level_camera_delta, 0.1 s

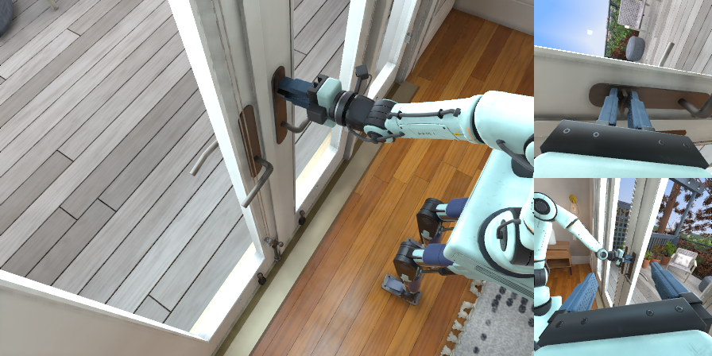R 458 468 699, -87 7 -49, -48 -35 80, 94. L -2 639 536, -81 20 56, 16 98 -11, 21. Camera 1738, -6 89 45, 100 7 0

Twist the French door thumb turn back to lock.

L500501500499500499505
